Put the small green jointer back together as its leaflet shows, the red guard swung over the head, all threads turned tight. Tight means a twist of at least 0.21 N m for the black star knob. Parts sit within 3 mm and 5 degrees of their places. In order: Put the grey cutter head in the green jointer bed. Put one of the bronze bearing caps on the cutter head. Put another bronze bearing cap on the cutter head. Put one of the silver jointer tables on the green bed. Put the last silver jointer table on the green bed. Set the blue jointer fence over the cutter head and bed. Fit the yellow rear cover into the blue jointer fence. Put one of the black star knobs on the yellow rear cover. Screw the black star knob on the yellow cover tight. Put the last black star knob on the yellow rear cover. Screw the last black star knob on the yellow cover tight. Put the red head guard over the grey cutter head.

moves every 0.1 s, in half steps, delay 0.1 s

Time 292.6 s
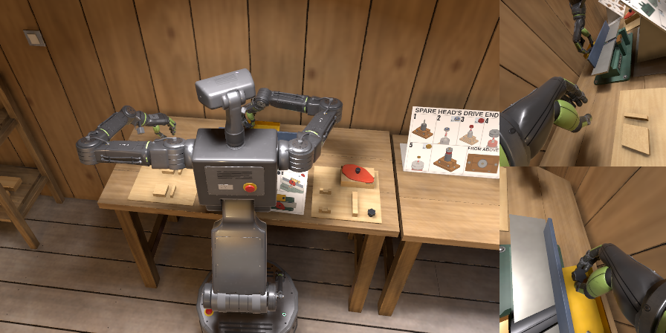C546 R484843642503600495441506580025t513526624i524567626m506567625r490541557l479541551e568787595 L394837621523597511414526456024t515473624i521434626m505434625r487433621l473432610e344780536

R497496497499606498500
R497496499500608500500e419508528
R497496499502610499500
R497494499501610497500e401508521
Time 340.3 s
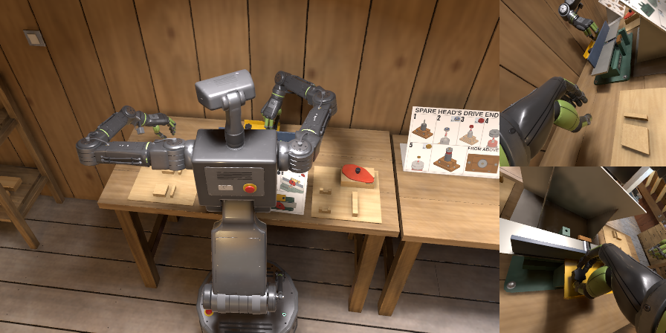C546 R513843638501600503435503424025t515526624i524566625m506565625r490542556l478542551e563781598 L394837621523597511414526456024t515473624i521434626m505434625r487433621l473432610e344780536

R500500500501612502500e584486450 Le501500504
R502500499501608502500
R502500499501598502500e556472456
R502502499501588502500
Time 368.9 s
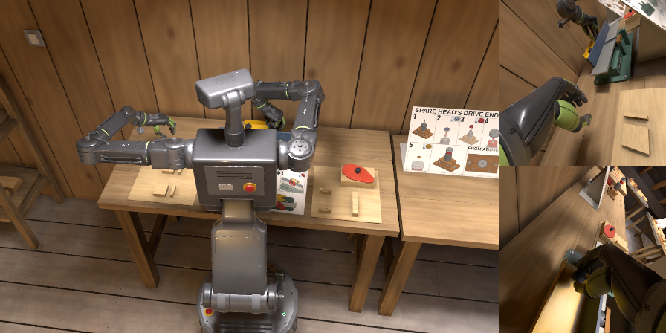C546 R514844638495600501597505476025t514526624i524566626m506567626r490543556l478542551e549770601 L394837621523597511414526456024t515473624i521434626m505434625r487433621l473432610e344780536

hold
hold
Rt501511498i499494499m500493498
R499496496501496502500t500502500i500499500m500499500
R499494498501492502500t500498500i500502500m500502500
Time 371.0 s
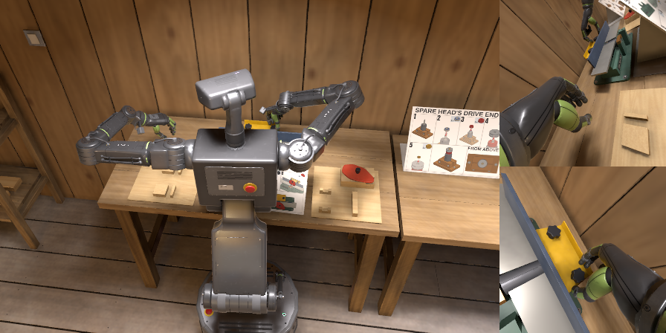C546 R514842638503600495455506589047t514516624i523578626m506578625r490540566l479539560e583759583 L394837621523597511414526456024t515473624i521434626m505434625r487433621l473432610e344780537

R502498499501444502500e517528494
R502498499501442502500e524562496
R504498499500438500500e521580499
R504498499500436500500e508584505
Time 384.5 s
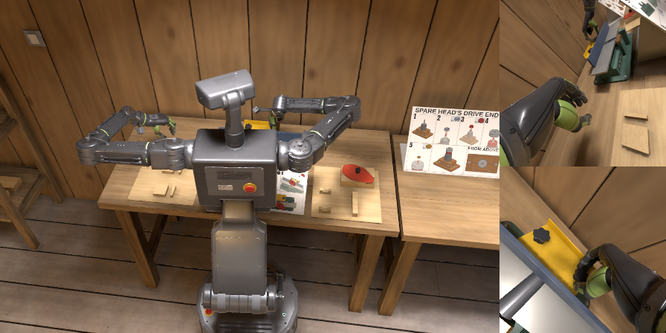C546 R513845638500600494499506600024t516526624i524566625m506566625r490543556l478542551e584777584 L394837621523597511414526456024t515473624i521434626m505434625r487433621l473432610e344780537

R506496500499610498500e424508553
R506496498499612498500
R505496496499606498500e423512541
R505496496499590498500e434494530 Le501500502
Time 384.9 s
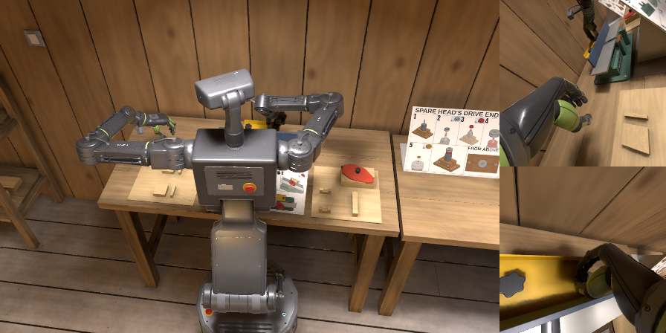C546 R513845639495600497573506568024t512526624i524564625m506567625r490543556l478542551e570780594 L394837621523597511414526456024t515473624i521434626m505434625r487433621l473432610e344780536

R504496494499572498500t507528490i498490496e444476522 Le501494502
R504496492498558501500e453468517
R505496492498548501500t511528491m499483493e462470512 Le501502504
R504496492498540501500e469472507
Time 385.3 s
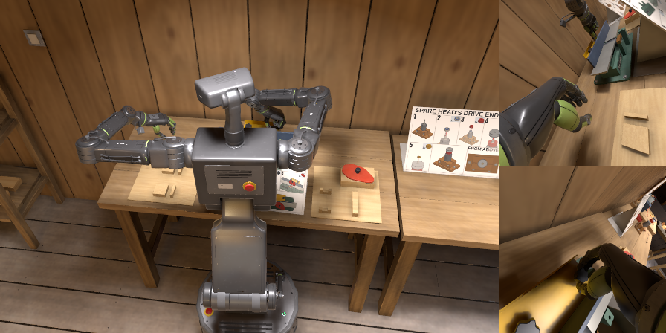C546 R513845639495600499597505523023t508527623i524564624m507568626r490543556l478542551e558777600 L394837621523597511414526456024t515473624i521434626m505434625r487433621l473432610e344779536

R502494493498536501500t514528490e470480507 Le501508502
R502494493498534501500e472480506
R502496493498532501500t516528490m498483492e474482505
R502496493498530501500e478488504
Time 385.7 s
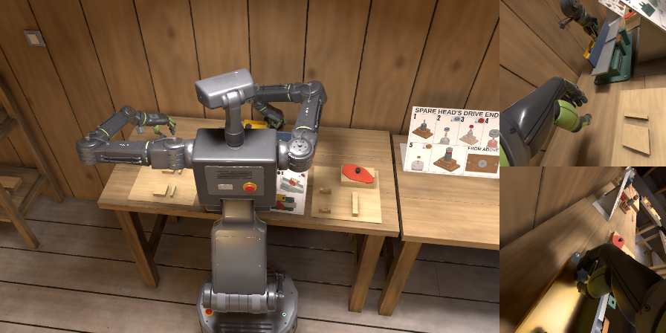C546 R514845639495600500600505497023t507527623i524563624m507567625r490543556l478542551e552772601 L394837621523597511414526456024t515473624i521434626m505434625r487433621l473432610e344780536

R502496493499524503500
R502496493501514502500t518528490
R500496494
Rt519529490i497490497m499484494
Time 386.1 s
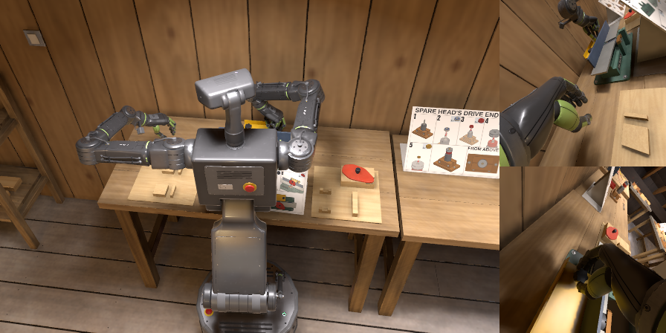C546 R514845639496600502599505484023t508527623i524563624m506567625r490543556l478542551e549770601 L394837621523597511414526456024t515473624i521434626m505434625r487433621l473432610e344780536

hold
Rt512518495i498493498m499490496
Rt501503499i500498499m500498499
Rt499498500i500501500m500501500
Rt500496500i500504500m500503500
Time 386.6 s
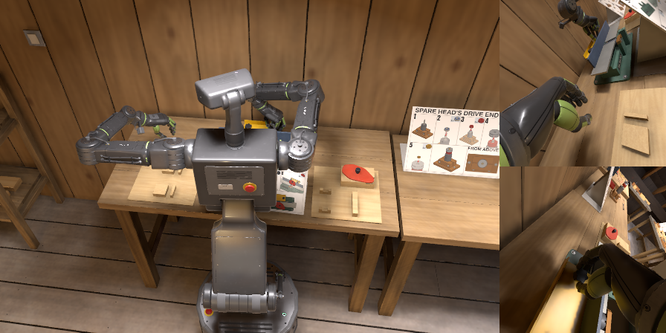C546 R514845639496600501599504484025t508526623i525564624m506568625r490543556l478542551e549770601 L394837621523597511414526456024t515473624i521434626m505434625r487433621l473432610e344780536

Rt501491500i500508500m500507500r500499501l500499501
Rt505488500i500513500m500512500r500499502
Rt505492500i499511500m500507500r500498506l501498505
Rt505497501i499505501r500499504l501499503
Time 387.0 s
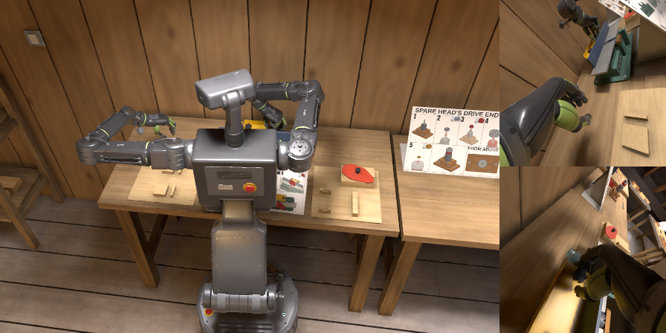C546 R513844638495600501598505483045t511516624i525575625m506577625r490542557l478541552e549770601 L394837620523597511414526456024t515473624i521434626m505434625r487433621l473432610e344780536

Rr500497504l500499503
Rr500499505l500499504
Rt501501500i499499500
Rl501500504
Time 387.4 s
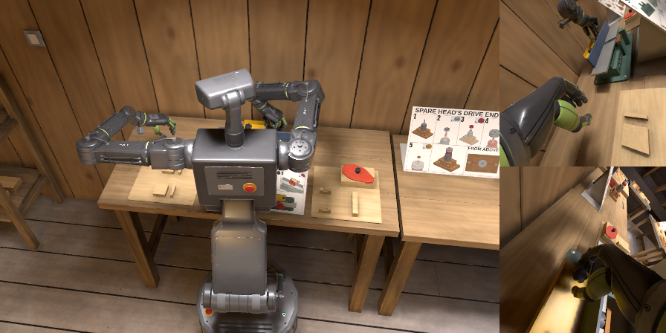C546 R513845638495600501598505483048t514515625i524578626m506578625r490539564l478539557e549770601 L394837621523597511414526456024t515473624i521434626m505434625r487433621l473432610e344780536

hold
Rr500500501
R503490497
R503476497
R502468499500498500500
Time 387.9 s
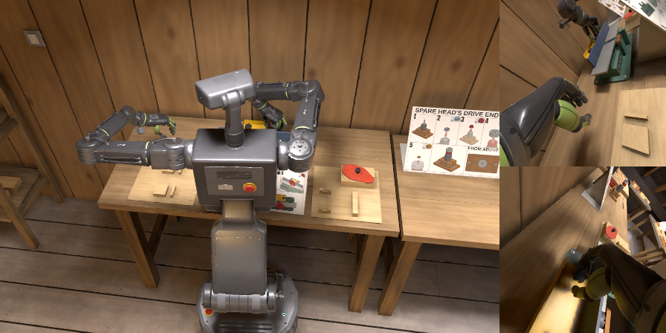C546 R513844638495600501598505483047t515516624i523577625m506578625r490540566l479539560e549770601 L394837621523597511414526456024t515473624i521434626m505434625r487433621l473432610e344780536

R504470499500496500500e497474497
R505476496500490500500e498466494
R505478496500480500500e500468494
R509482497500470500500e512474491
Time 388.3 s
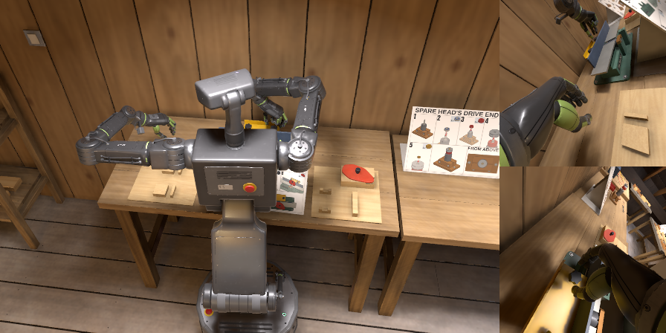C546 R514838638495600501599505487047t515516624i523577625m506578625r490540566l479539560e550764600 L394837621523597511414526456024t515473624i521434626m505434625r487433621l473432610e344780536

R518480498500460500500
R526480497499452498500
R534480494499448498500
R541480489500444500500
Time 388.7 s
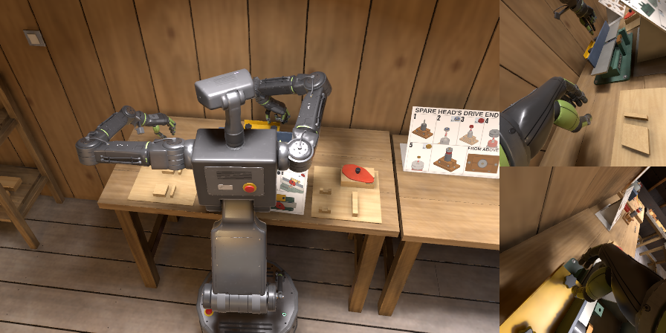C546 R517834638496600499598505517047t515516624i523577625m506578625r490540566l479539560e556759597 L394837621523597511414526456024t515473624i521434626m505434625r487433621l473432610e344780536

R549482489500444500500
R555484486500444500500
R560488483500444500500
R565490479502444499500
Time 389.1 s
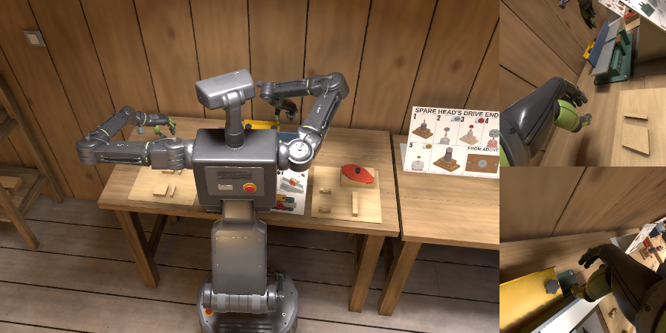C546 R527830636497600497582504557047t515516624i523577625m506578625r490540566l479539560e572755589 L394837621523597511414526456024t515473624i521434626m505434625r487433621l473432610e344780536

R570492475502442499500
R574496471500442500500
R577498466500444500500
R578500463502444499500
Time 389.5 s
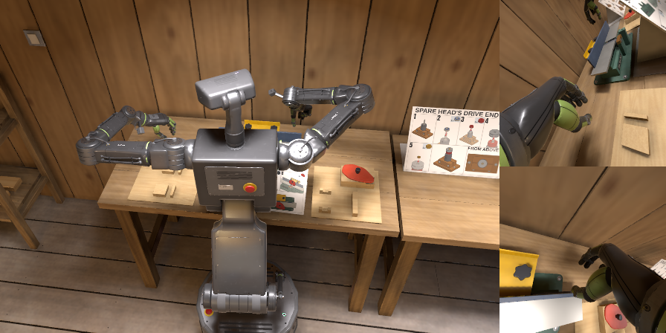C546 R542829631498600497550504586047t515516624i523577625m506578625r490540566l479539560e593758571 L394837621523597511414526456024t515473624i521434626m505434625r487433621l473432610e344780536

R579504460503442501500
R580506458501442502500e559572364
R582508451500442500500
R582510451501442497500
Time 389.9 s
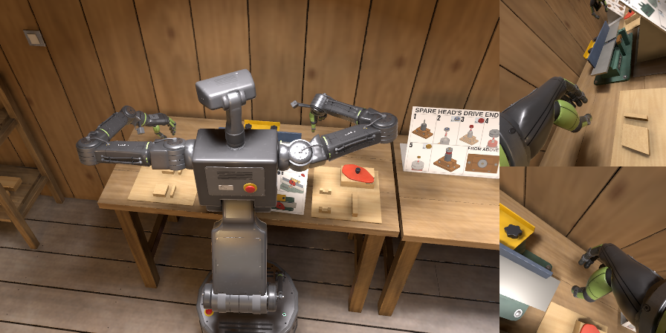C546 R559830622499600497509503600047t515516624i523577625m506578625r490540566l479539560e609770542 L395837620523597511414526456024t515473624i521434626m505434625r487433621l473432610e344780537

R578510450502444499500
R573512450500444500500
R571516449502442499500
R570518447502442499500
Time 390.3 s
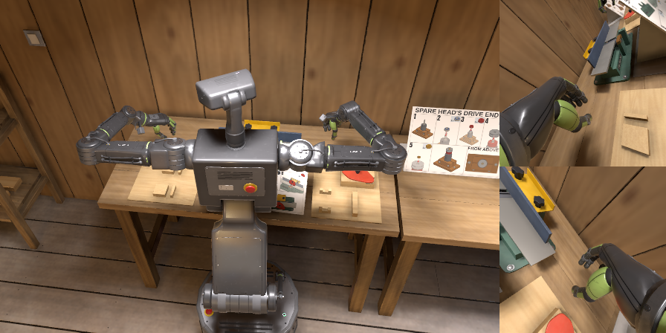C546 R577833611500600498467502594047t515516624i523577625m506578625r490540566l479539560e612783519 L395837620523597511414526456024t515473624i521434626m505434625r487433621l473432610e344780537

R566522446500442500500e493526464
R562524448500440500500
R556524450500440500500
R549526452500442500500
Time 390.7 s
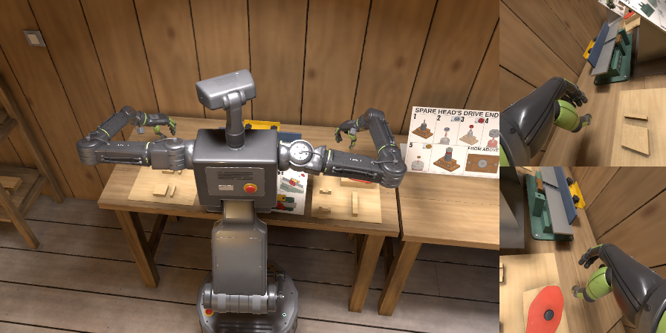C546 R592838600501600499429501571047t515516624i523577625m506578625r490540566l479539560e610788511 L395837620523597511414526456024t515473624i521434626m505434625r487433621l473432610e344780537

R542528457500442500500
R536530464500442500500
R528530473500446500500
R520528480500450500500
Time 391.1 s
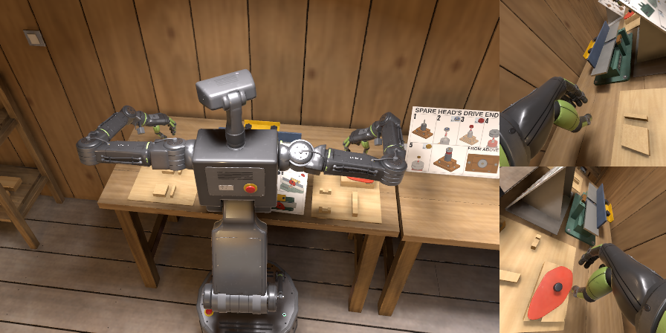C546 R601844590500600500406500534047t515516624i523577625m506578625r490540566l479539560e611786514 L395837620523597511414526456024t515473624i521434626m505434625r487433621l473432610e344780537

R513524484499458498500
R509518488499468498500
R504512492500478500500
R502508495500484500500
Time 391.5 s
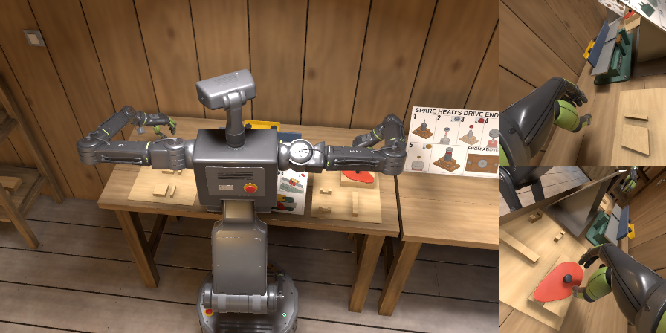C546 R605850587500600500400500503047t515516624i523577625m506578625r490540566l479539560e612782521 L395837621523597511414526456024t515473624i521434626m505434625r487433621l473432610e344780537

hold
hold
hold
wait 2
R497498499
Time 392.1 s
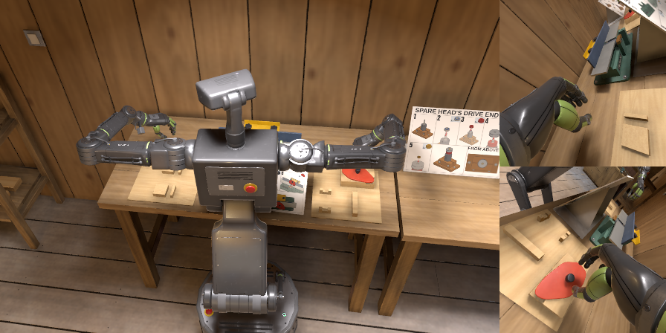C546 R605851586500600500400500496047t515516624i523577625m506578625r490540566l479539560e612781523 L395837621523597511414526456024t515473624i521434626m505434625r487433621l473432610e344780537

hold
R497498499
hold
hold
R501512497t500501500i500499500
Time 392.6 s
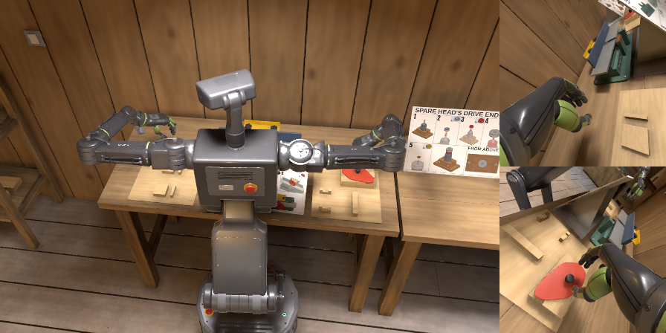C546 R605851586500600500400500496047t515516624i523577625m506578625r490540566l479539560e612782523 L395837621523597511414526456024t515473624i521434626m505434625r487433621l473432610e344780537

R501526497t501509499i500496499m500496499r500500499l500500499
R501534497t500502500i500498500m500498500r500501500
R501536497t501510498i500495499m500495499r500500499
R499534498t500497501i500501501m500500501r500500501
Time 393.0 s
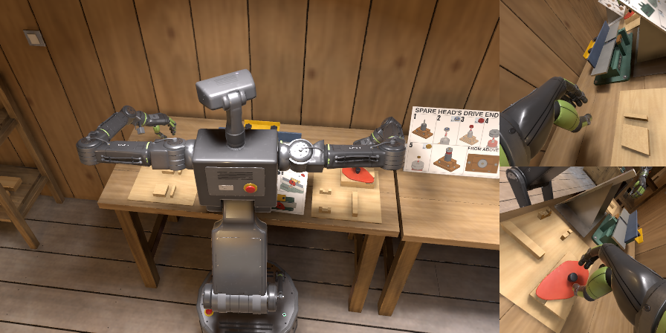C546 R605856586500600500400500496039t515521624i523575625m506575624r490540565l479539559e612781525 L395837621523597511414526456024t515473624i521434626m505434625r487433621l473432610e344780537

R499528498l500500501
R499514498
Rt500498500
R499498498
